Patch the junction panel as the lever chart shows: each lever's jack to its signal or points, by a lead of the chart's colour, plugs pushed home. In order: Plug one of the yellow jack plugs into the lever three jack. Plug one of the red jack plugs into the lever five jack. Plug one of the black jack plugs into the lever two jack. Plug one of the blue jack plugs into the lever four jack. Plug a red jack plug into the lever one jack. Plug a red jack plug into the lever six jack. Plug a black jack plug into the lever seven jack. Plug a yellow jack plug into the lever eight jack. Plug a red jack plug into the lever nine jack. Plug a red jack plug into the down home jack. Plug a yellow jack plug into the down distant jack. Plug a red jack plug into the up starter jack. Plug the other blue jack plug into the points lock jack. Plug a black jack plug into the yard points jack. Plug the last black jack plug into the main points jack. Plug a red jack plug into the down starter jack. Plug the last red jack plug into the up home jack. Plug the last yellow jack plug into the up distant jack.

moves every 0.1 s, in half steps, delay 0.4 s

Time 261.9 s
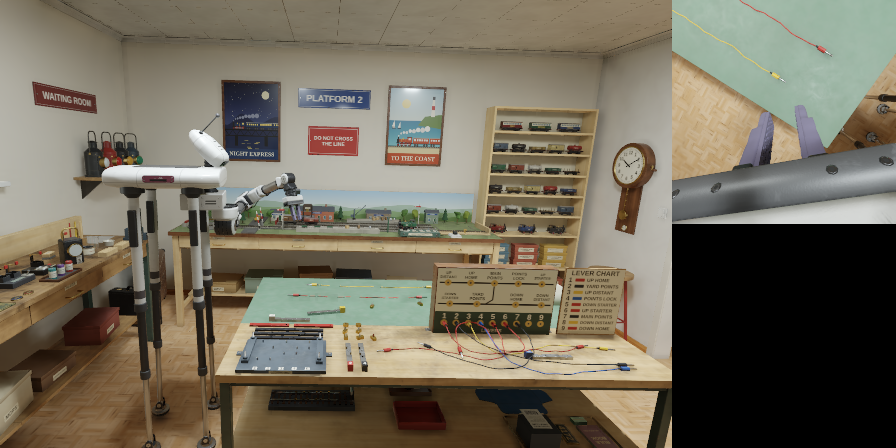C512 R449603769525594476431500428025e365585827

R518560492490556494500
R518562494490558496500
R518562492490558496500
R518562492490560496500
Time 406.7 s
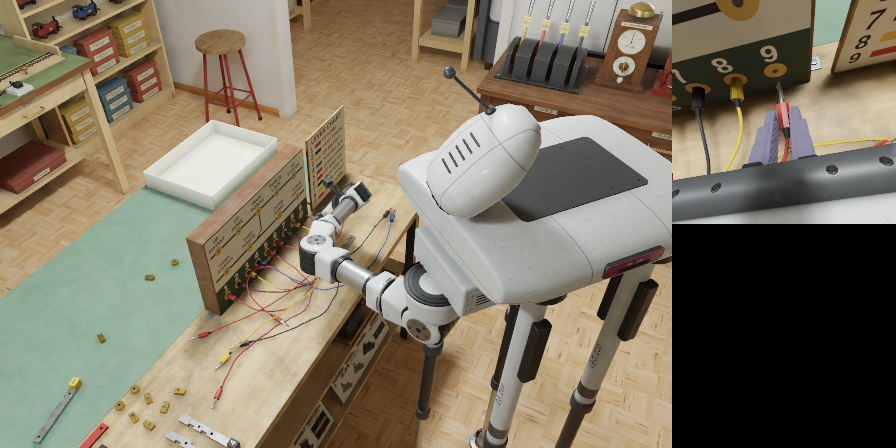C541 R468824624438571535549500587013e476765520

R485500508
R489500506
hold
R498500502
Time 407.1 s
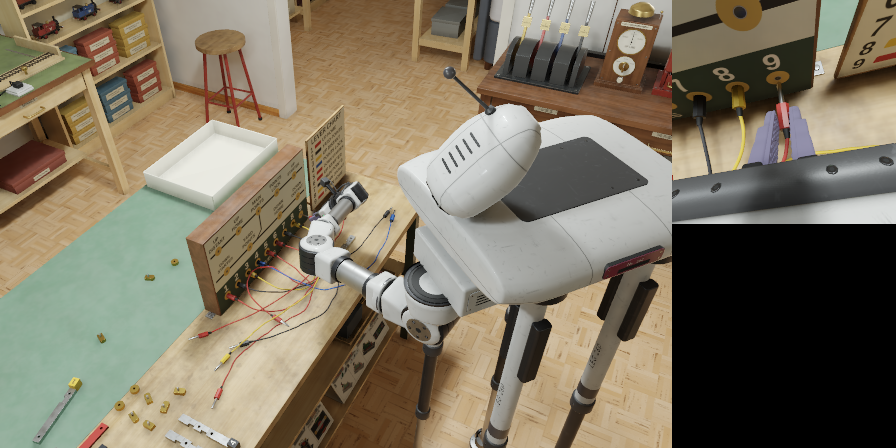C541 R465824625438570535550500587013e476765520

hold
hold
R493500505
R485500508
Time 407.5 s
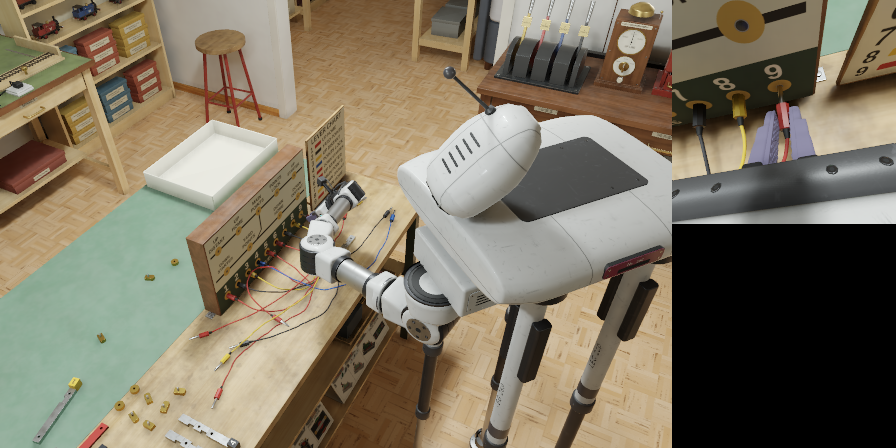C541 R463824626438570535550500587013e476765520

R480500511
R475500514
R473500514
R473500514
R471500515
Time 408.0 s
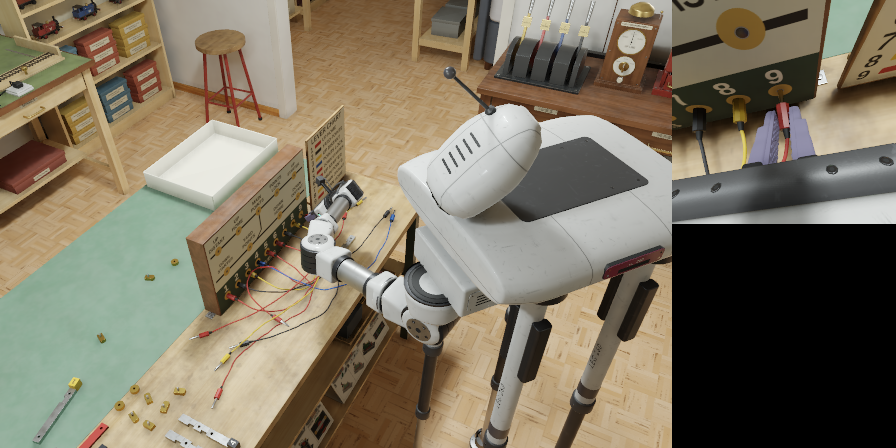C541 R462824627438570535550500587013e477765521

R478500512
R483500507
R485500508
R491500503
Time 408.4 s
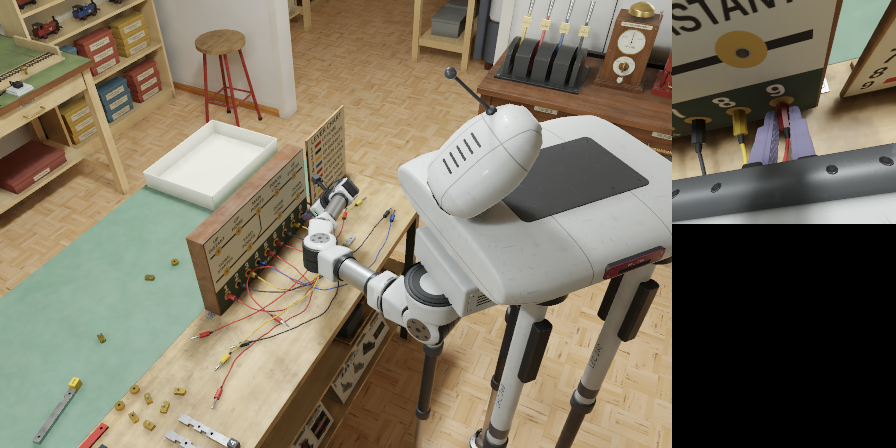C541 R458824629439571535549500587013e478765522

R498500498
R500500498
hold
hold
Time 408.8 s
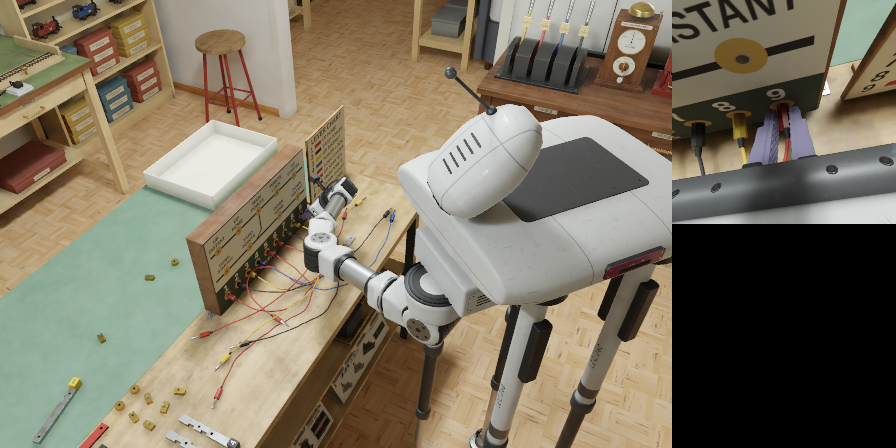C541 R458824629439571534549501587013e479765522

R500500498500500500512
hold
hold
hold
hold
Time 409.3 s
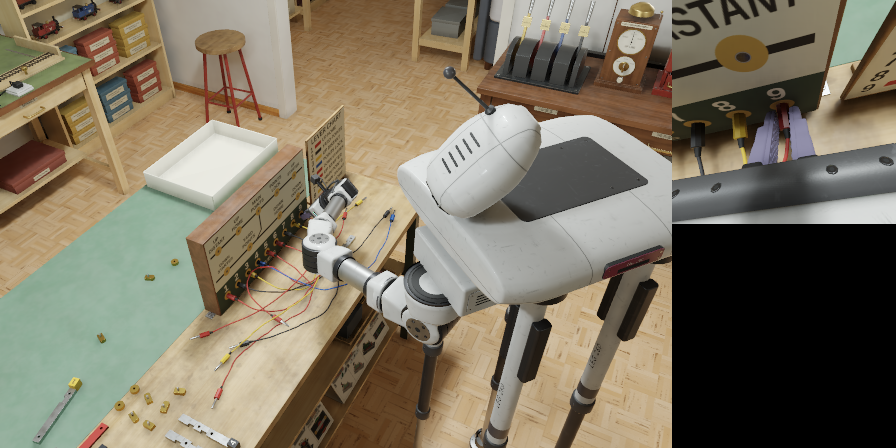C541 R458824629438570535550500587013e478765522

hold
R507492497
R515480492
R526460478500498500500
